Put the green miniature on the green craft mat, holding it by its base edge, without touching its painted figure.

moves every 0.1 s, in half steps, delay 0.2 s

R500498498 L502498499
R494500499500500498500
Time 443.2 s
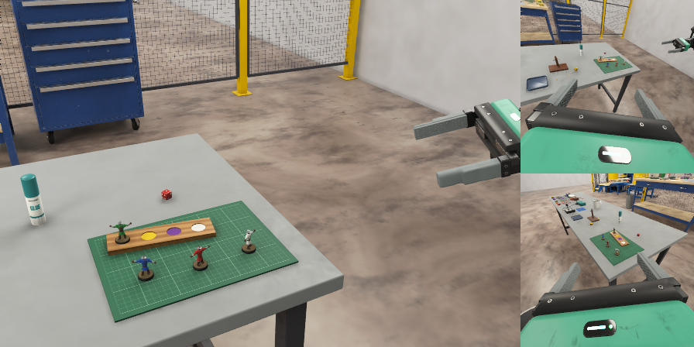C527 R557564396405532505501487599110e642600325 L441547264508529595599503490110e475595156

R481502502499498496500
R464502506497498493500
R449504508500498492500
R432508511500496492500
R416510515498498491500
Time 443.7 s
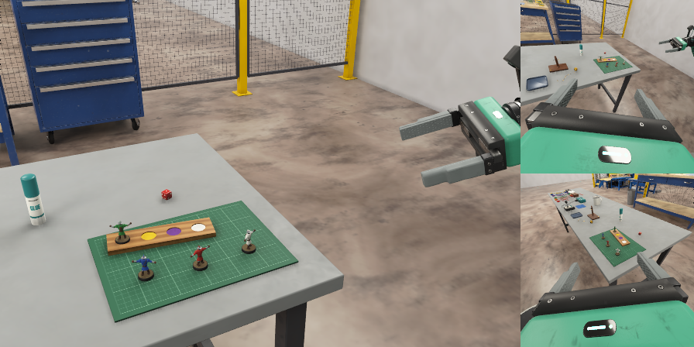C527 R551565397407536503499488599110e642599329 L442546264508529595599503490110e475595156

R408512517498498489500
R406514517498498489496
R408514515498498489500
R408512515498496489495 L501498496
R406512517498496489500
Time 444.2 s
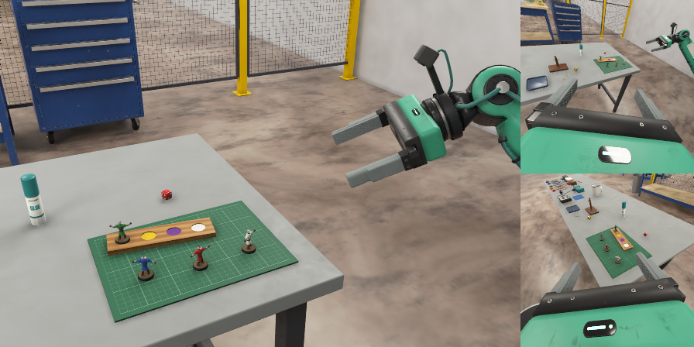C527 R526569402410545500495490599106e636594347 L442547264508529595599503490110e475595156

R406514517498498489496
R406514515498498489500
R406516515498498489495
R406516515500498490500
R407518513500496490495
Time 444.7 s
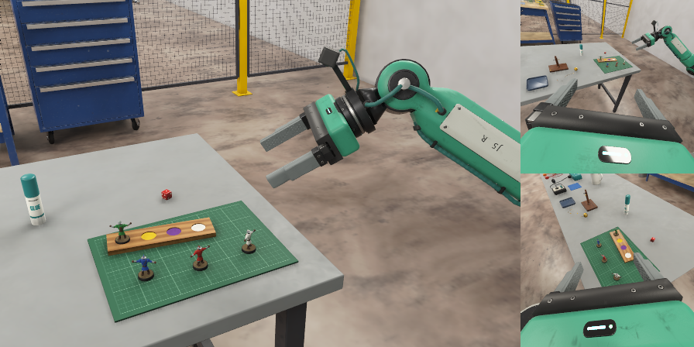C527 R500574407416554496491493599092e624584370 L441547264508529595599503490110e475595156

R407520513498496489500
R407522513498498489495
R413522512498498491500e421448549
R421522512498498491500
R425524511500498492496
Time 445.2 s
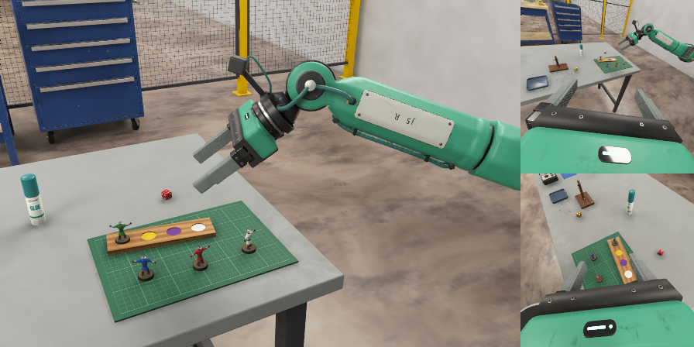C527 R473581411422563493487496599082e605569388 L441547264508529595599503491110e475595156

R424530507499498494500
R425534503497498493495
R434534501498496491500
R449532498500496492497
R464530496499498494500
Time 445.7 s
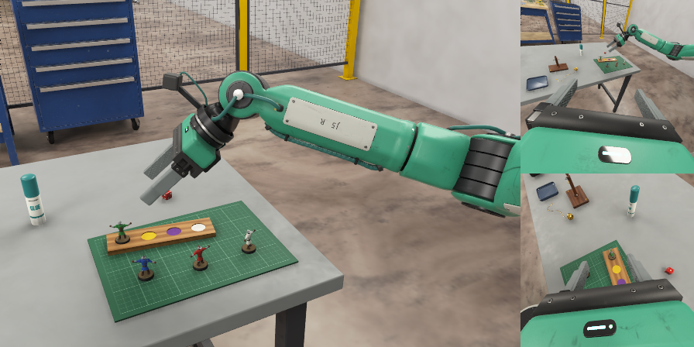C527 R453590415428569490485499599073e582570391 L441547264508529595599503490110e475595156

R477524494499500494500
R488514497
R495508497
hold
hold
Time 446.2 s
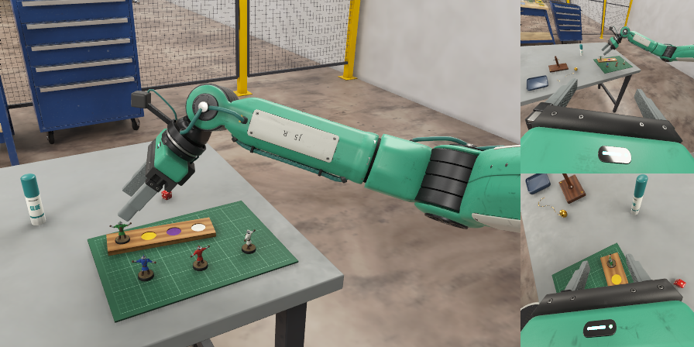C527 R445597415432572488483500599070e569573389 L441547264508529595599503490110e475595155

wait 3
R503494497
hold
R503496497
hold
hold
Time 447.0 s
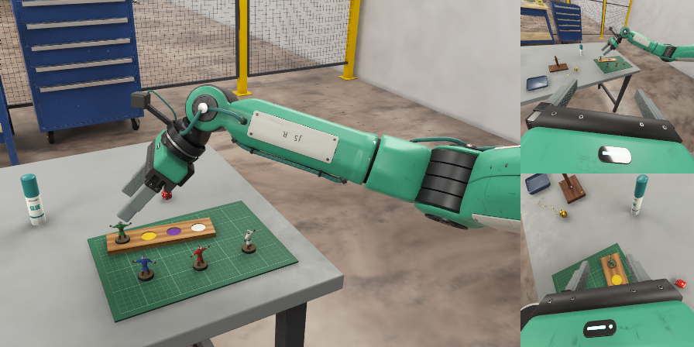C527 R445597415432572488483500599070e569573389 L441546264508529595599503490110e475595156

R498504500500500500493
R492514500500500500486
R486526499
R484534498502500500493
R488536497
R492534498500500500493
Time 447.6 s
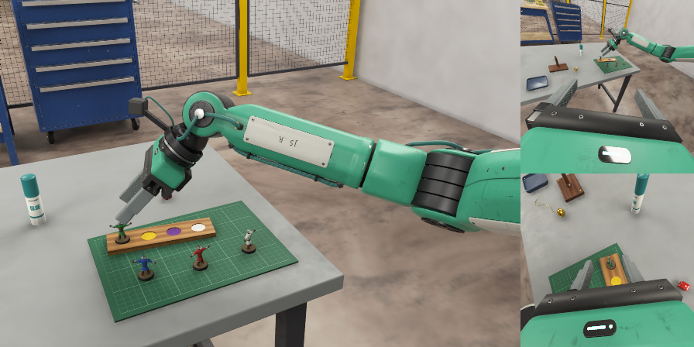C527 R443600415432572488483501599056e567575388 L441546264508529595599503490110e475595156

R497528497
R499520498500500500496
R500510498
R503504497
hold
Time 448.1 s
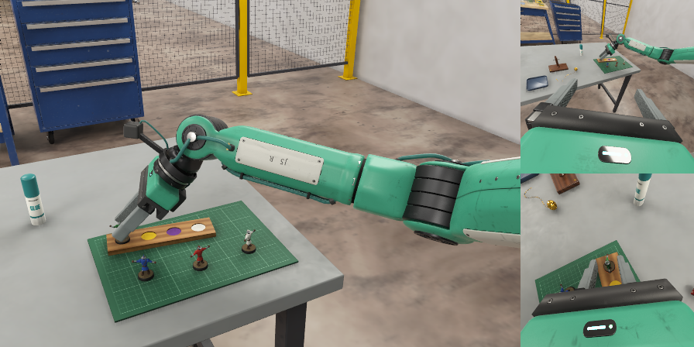C527 R441610415432572488483500599038e564578386 L441546264508529595599503490110e475595156

R500496498
hold
hold
hold
hold
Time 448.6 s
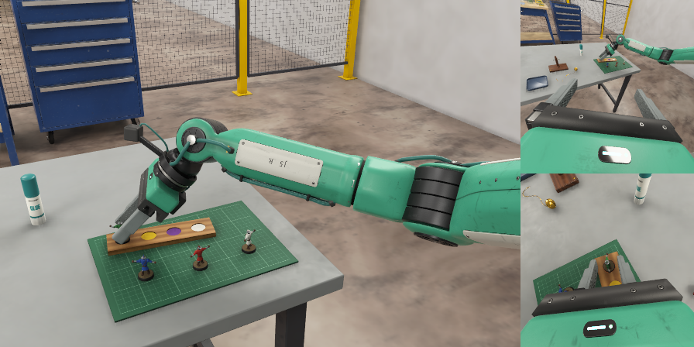C527 R441610415432573488483500599038e564578386 L441547264508529595599503490110e475595155

hold
R500506498
R499512498
R497510497
R499504498
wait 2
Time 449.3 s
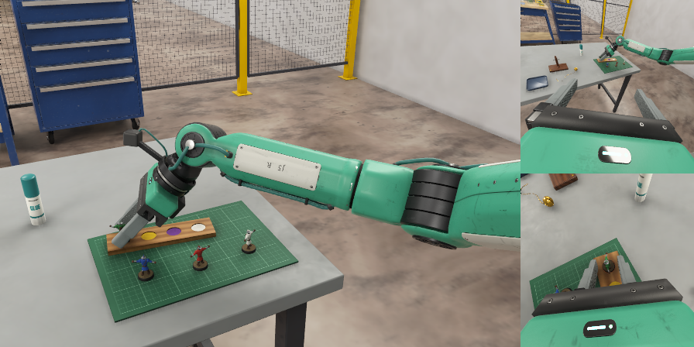C527 R440613415432573488483500599038e563579385 L441547264508529595599503490110e475595156

R502498499502500500482
hold
R502498499500500500500
hold
hold
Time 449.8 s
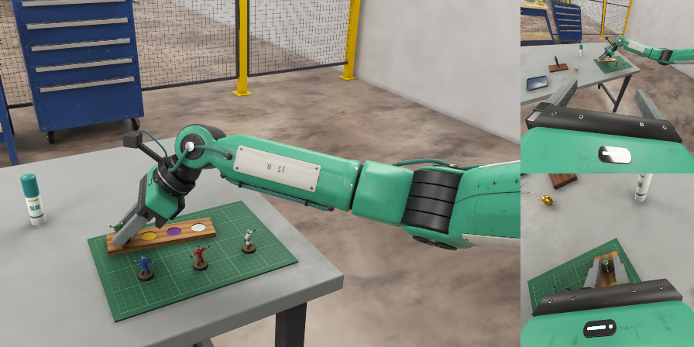C527 R440613415432572488483500599024e563579385 L441546264508529595599503490110e475595156

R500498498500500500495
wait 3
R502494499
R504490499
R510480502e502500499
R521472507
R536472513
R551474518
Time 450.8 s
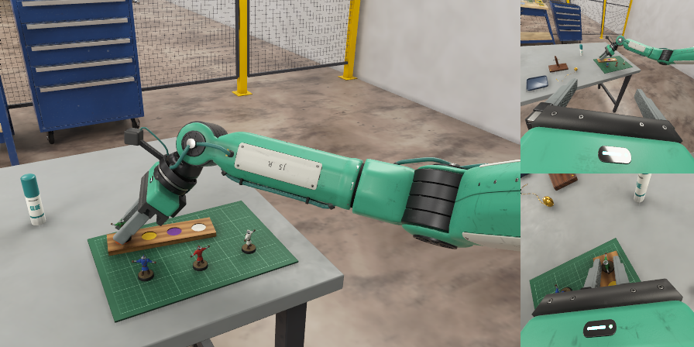C527 R441611416432572488483500599023e564579385 L441547264508529595599503490110e475595155

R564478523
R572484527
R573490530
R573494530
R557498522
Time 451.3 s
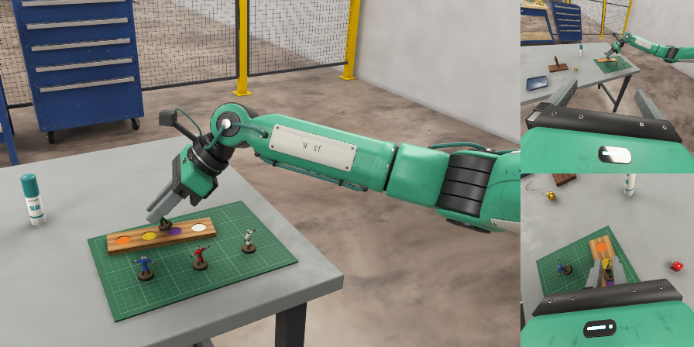C527 R456606421432572488483500599018e578574389 L441546264508529595599503490110e475595155

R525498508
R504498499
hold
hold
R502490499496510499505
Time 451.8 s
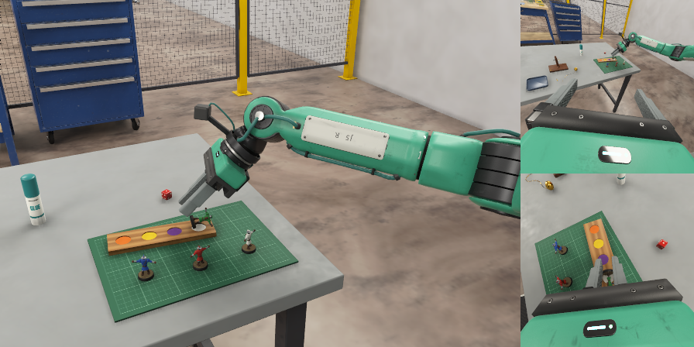C527 R466605426432572488483500598018e587570391 L441547264508529595599503490110e475595155

R502482499493522496508
R502480500489528495500
R500482500487532495504
R502484500487534493500
R502484500487534493503
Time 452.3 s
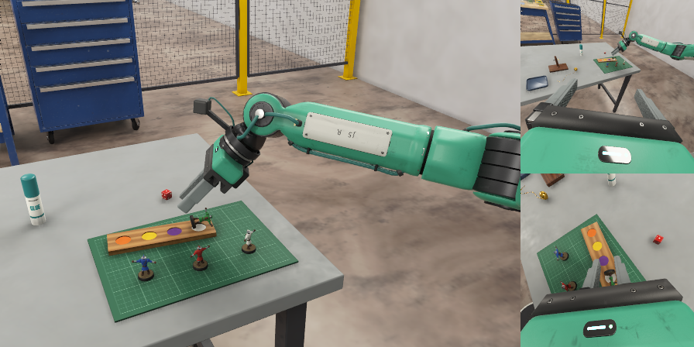C527 R467603427432573493496506600026e589568392 L442546264508529595599503490110e475595155

R502486500487534495500
R502486500487534495503
R502486500487534493500
R504488501487534493504
R504488501487534493500
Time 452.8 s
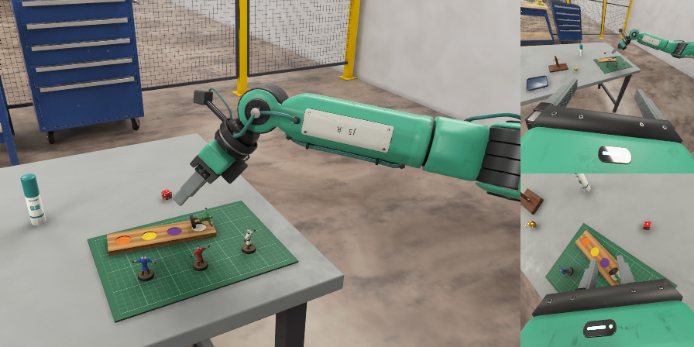C527 R467600427436577504526517595037e589565393 L441547264508529595599503490110e475595155

R504488501487534495500
R504490499487534495500e480512497
R504492499487534493500
R502492499487534493500
R504492499487534493500
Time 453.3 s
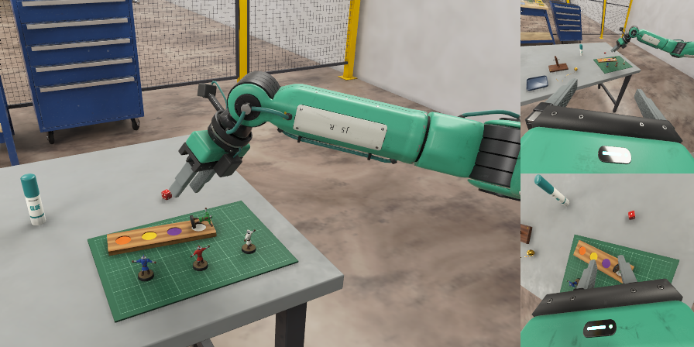C527 R467597428445582515559526576040e586565393 L441547264508529595599503490110e475595155

R504494499487534493500
R504494499487534495500
R504496499487534495500
R506496501487534493500
R504498499487534493500
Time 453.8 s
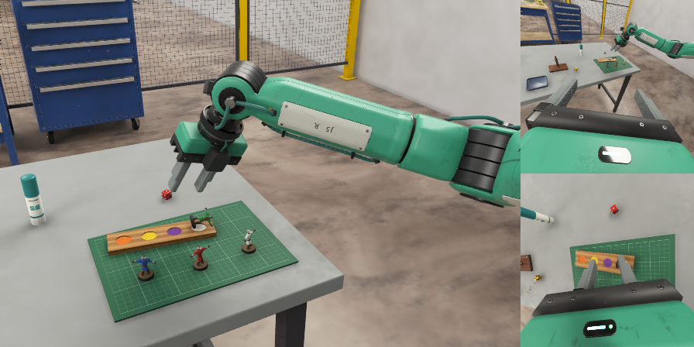C527 R468596429456587520582530549040e580567393 L441546264508529595599503490110e475595156

R505498497487534493500
R504496499487534493500
R504498499487534493500
R505500497487534493500
R507500497487534493500
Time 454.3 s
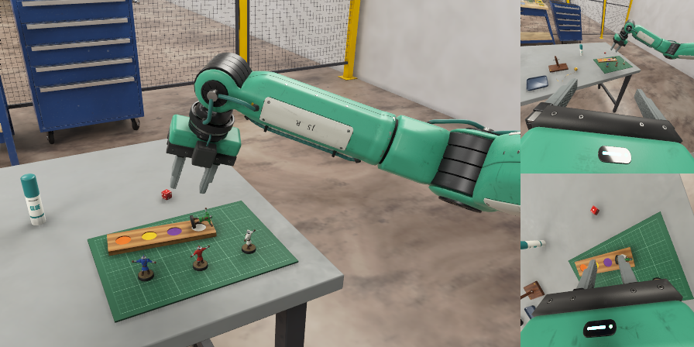C527 R469596429468592522594529518040e573568392 L441547264508529595599503490110e475595156

R505502497487534495500
R505502497487534495500
R505502497487534493500
R507502497487534493500
R507502497487534493500e468508488
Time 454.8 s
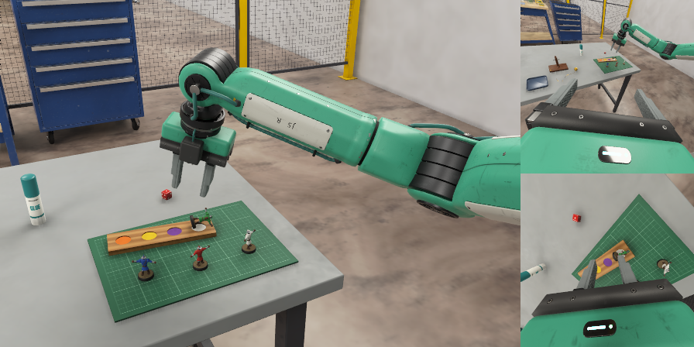C527 R470597429481597517595523480040e566570390 L441547264508529595599503490110e475595155

R505502495487534493500
R505506495489534493500
R503506497489534493500e476494496
R505506497487534495500e481484504
R505506495487534495500
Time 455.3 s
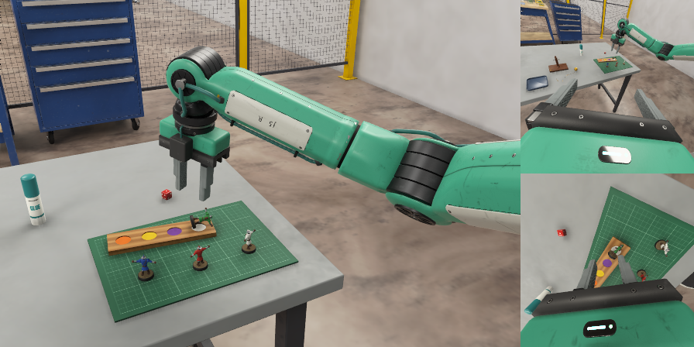C527 R471599429492599510584512447040e558571388 L441547264508529595599503490110e475595155

R505506495487534493500
R503508495487534493500e476492496
R503508495487534495500e483486502
R505508497487534495500
R505508497487534493500
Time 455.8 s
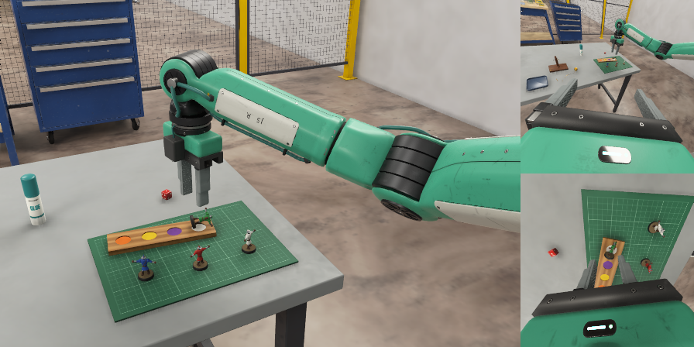C527 R472602428499600498562499422040e554569388 L441547264508529595599503490110e475595155

R503510495487534493500
R501510494487534495500
R501510494487534495500
R503510495489530495500
R503512495493524496500
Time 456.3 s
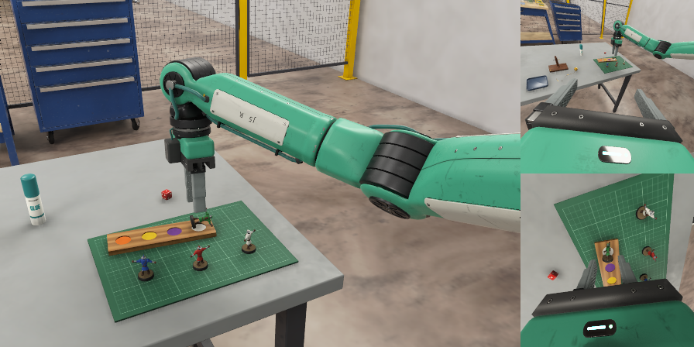C527 R473605428502599486536487408040e549568387 L441547264508529595599503490110e475595155

R503508497497514497500
hold
hold
hold
hold
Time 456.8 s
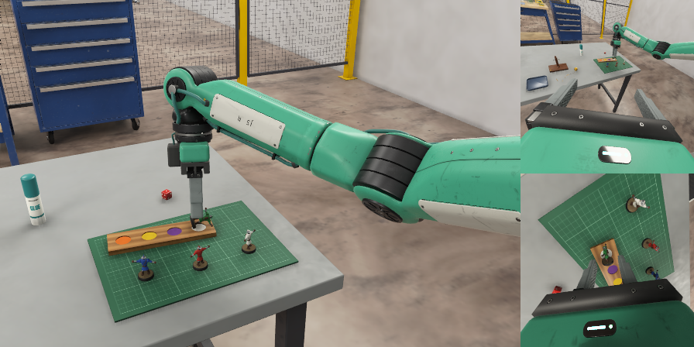C527 R473608427502598478515478404040e547568386 L441546264508529595599503490110e475595155

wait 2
R503502497500500500497
R503508497500500500495
R503516495
R503520495500500498500
R501514494
R501504496
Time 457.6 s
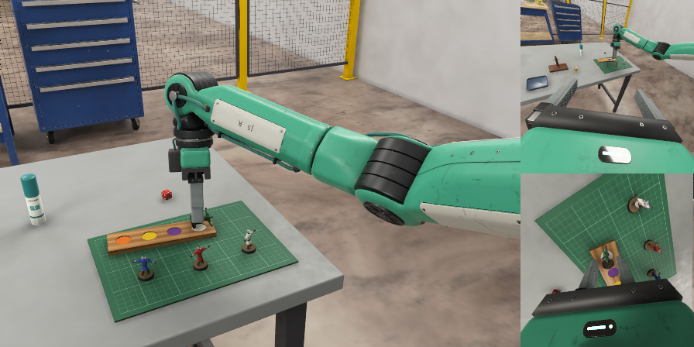C527 R473611427502598478515478404035e548569386 L441547264508529595599503490110e475595155

hold
R503498497500498500485
hold
hold
R500496498500502500495
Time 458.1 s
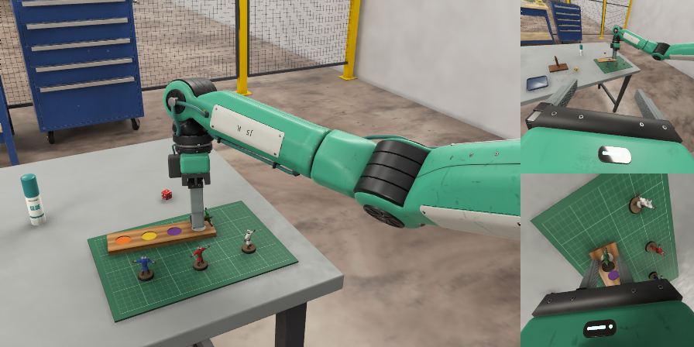C527 R473613427503598478516478404025e548570385 L441546264508529595599503490110e475595155

hold
hold
R502490499
R502482500502498500500
R501480502506490501500
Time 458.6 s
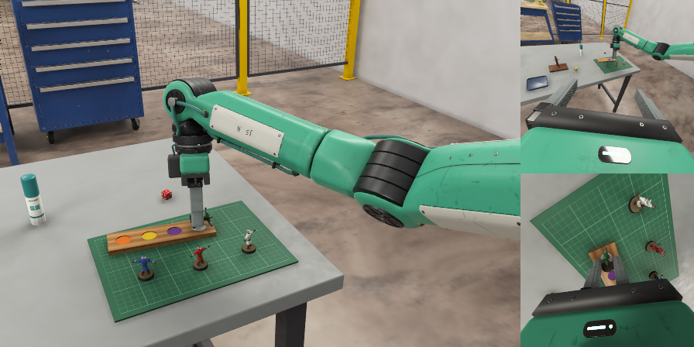C527 R473613427503597478515478404024e547570385 L441547264508529595599503490110e475595155

R502480500510482502500
R502482500513476505500
R502484500515472506500
R504484501517468506500
R504484501517468506500
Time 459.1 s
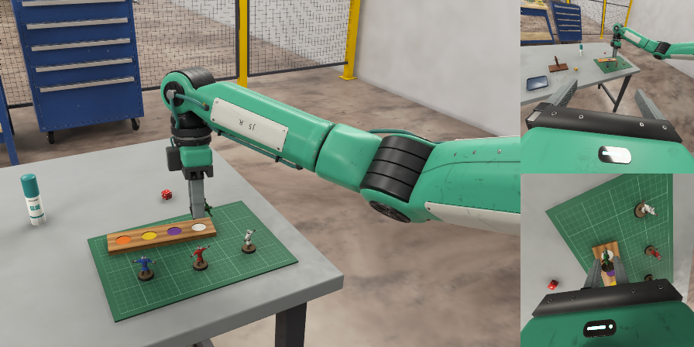C527 R473608428503599487530487405024e550569387 L441547264508529595599503490110e475595155

R505484503517468506500
R505486503517468506500
R505488503517468506500
R505486503517468506500e523502506
R505488503517468506500
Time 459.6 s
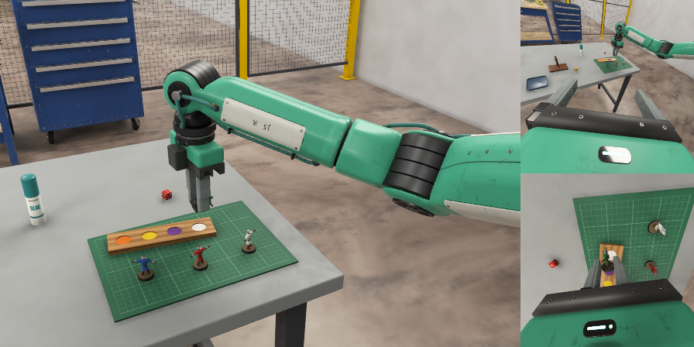C527 R474605429499600504558504419023e557568389 L441547264508529595599503490110e475595155

R506488501517468506500
R508488502517470506500
R507488504517470506500
R507490504517468506500
R507492504517468506500
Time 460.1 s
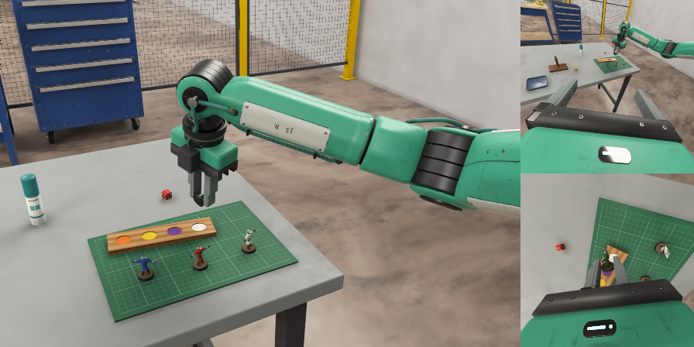C527 R475602430490598519579519442023e567567392 L441546264508529595599503490110e475595155

R507490504517468506500
R507490504517468506500
R509492504517468506500
R509494504517468506500
R510494502517468506500
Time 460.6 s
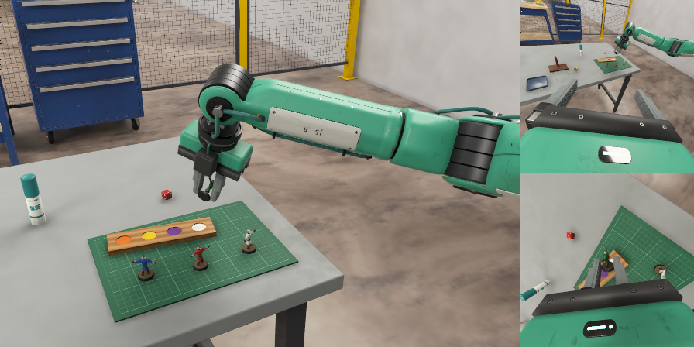C527 R477601432478593530591531473023e578564394 L441546264508529595599503490110e475595155

R508494502517468506500
R508494502519468507500
R509496504519470507500
R509496504517468506500
R510496502517468506500
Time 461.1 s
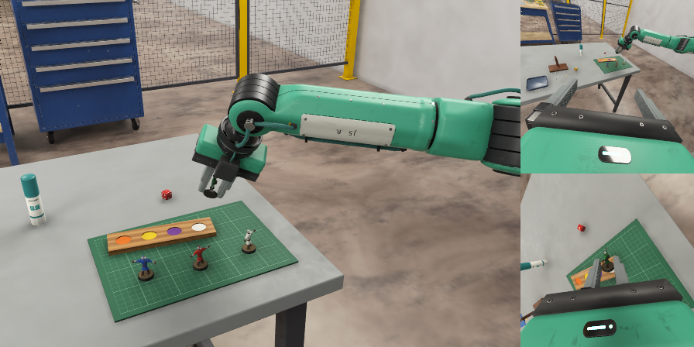C527 R479600433462585536592538508023e590557396 L441547264508529595599503490110e475595155

R510496502517468506500
R510498502517468506500
R510498502517468506500
R510500500517468506500
R510500500517470506500
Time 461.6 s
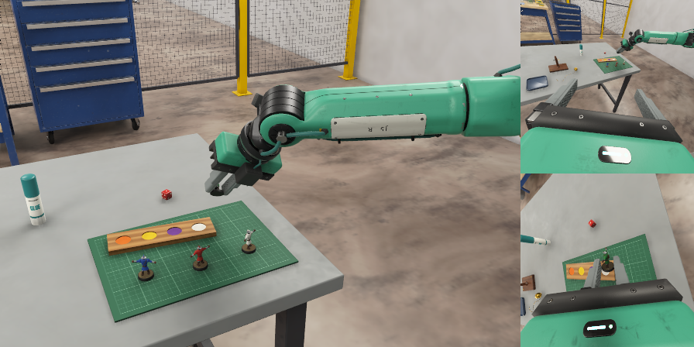C527 R481600435447577535583538542023e600546397 L441546264508529595599503490110e475595155

R510500502517470506500
R510502502517468506500
R510502500519468505500
R510504500519468505500
R509504498517468506500
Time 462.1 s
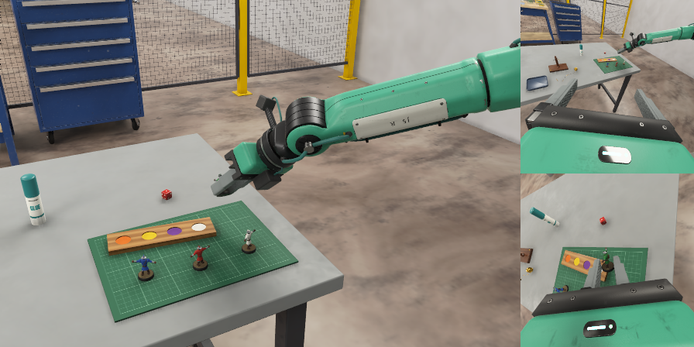C527 R483601436433568529563532570023e604532398 L441547264508529595599503490110e475595155

R509504498513472505500
R506504499513476505500
R506504499514478503500
R507504497514480503500
R506502499512480503500
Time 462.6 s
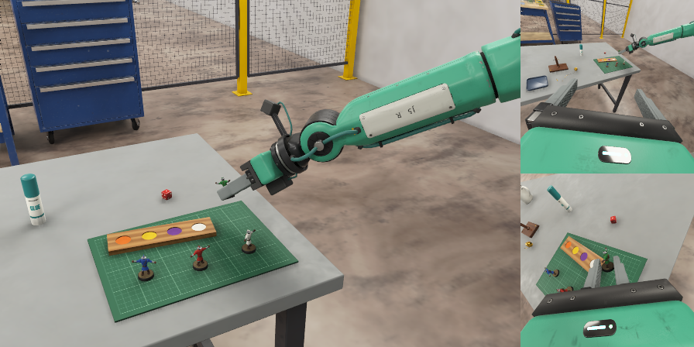C527 R484603436423561519541523588023e604526398 L441546264508529595599503490110e475595155

R506504499512478503500
R507506497514476503500
R507506497515474506500
R507508496515470506500
R507510496517468506500
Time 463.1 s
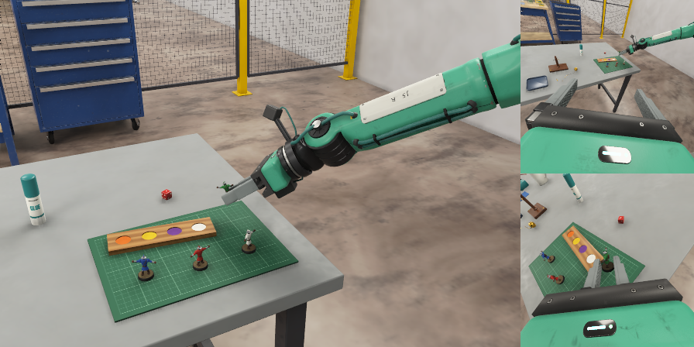C527 R485605436419557509520513597023e605528398 L441546264508529595599503490110e475595155

R507512497515472506500
R505512497511480505500
R505514497508488502500
R505514497
R503508497
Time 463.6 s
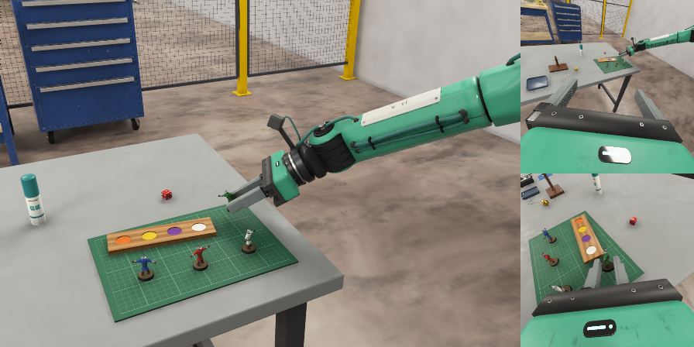C527 R486609436415553496496501600023e605536398 L441546264508529595599503490110e475595155

hold
R503498497
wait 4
R503500497
R503506497
R502508499
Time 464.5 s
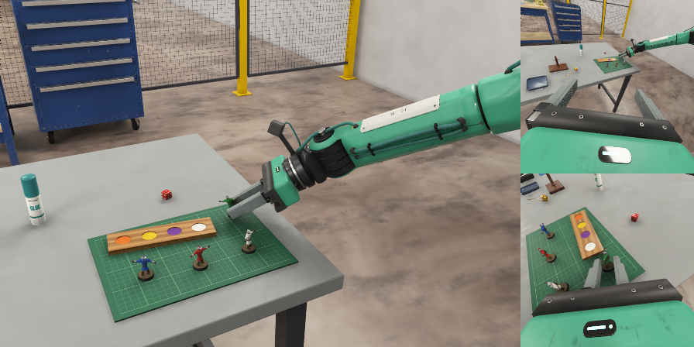C527 R486612436415553496495500600023e604539397 L441547264508529595599503490110e475595155

R502504499
R503500497
R503500497502500500490
hold
hold
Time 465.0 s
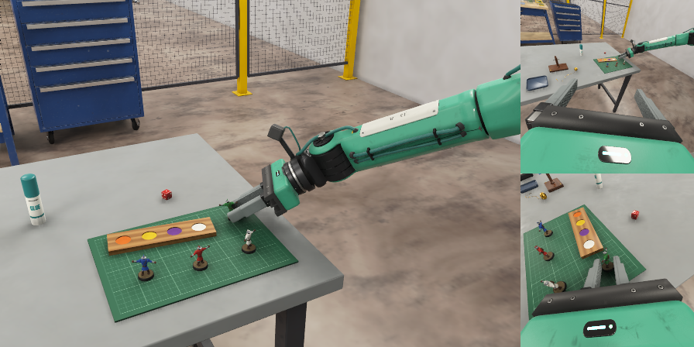C527 R486614436415553496495500600023e604541397 L441547264508529595599503490110e475595155

R502500499
R502502499
R505504497
hold
hold
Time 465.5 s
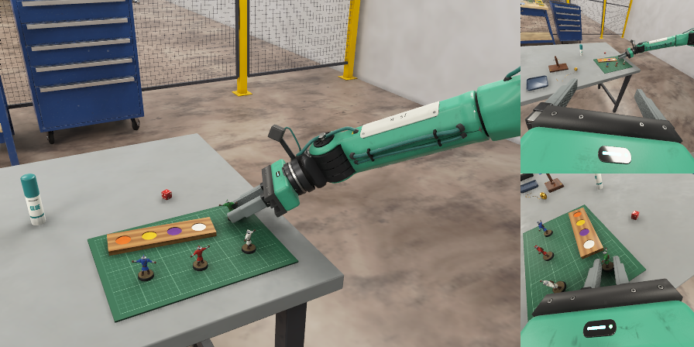C527 R486614436415553496495500600023e604541397 L441546264508529595599503490110e475595155

R505504497
hold
hold
hold
hold
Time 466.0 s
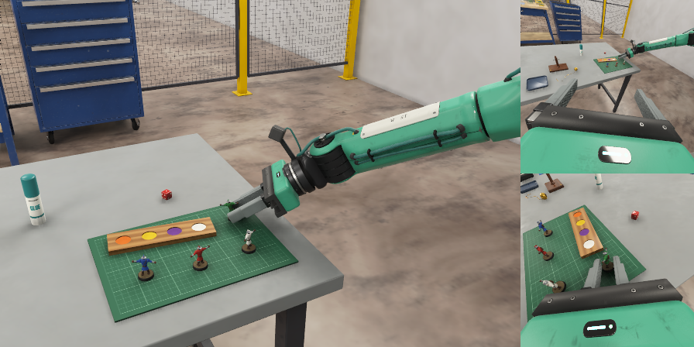C527 R486614436415552496495499600023e604542397 L441546264508529595599503490110e475595156

hold
R505502497
R505500497499500498510
R505500497500500498503
hold
R503494497
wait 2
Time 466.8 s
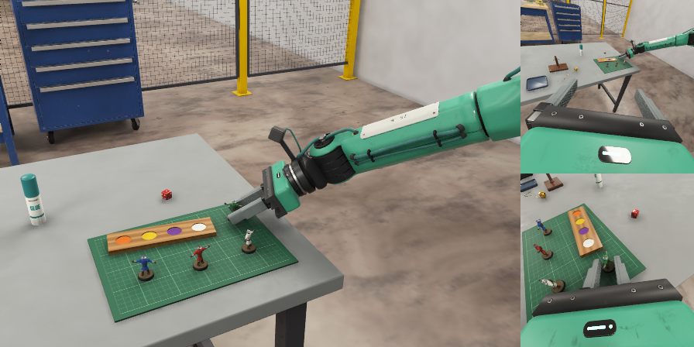C527 R486614436415553496495500600026e605541397 L441547264508529595599503490110e475595156

hold
hold
R502496499500500500530
hold
hold
hold
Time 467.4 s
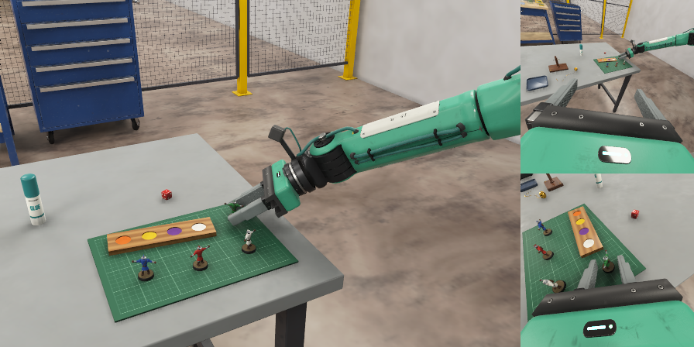C527 R487614436415553496495500600050e604541397 L441546264508529595599503490110e475595155

R507492497
R515484497
R525470498
R531454499
R535440500e488392505 Le500500502
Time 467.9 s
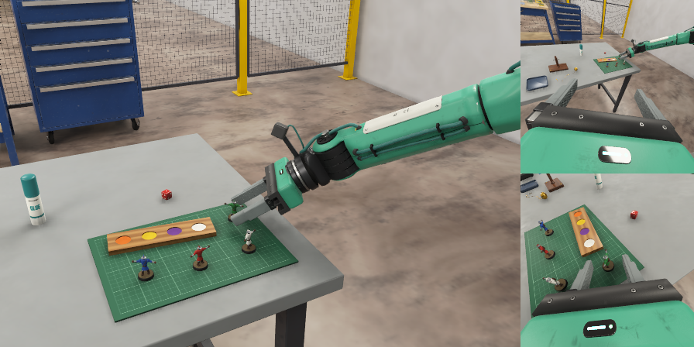C527 R488612436415553496495500600056e605538397 L441547264508529595599503490110e475595155

R536426496500498500500
R533420500500500500509
R529430499
R523444497500500500527
R517456498
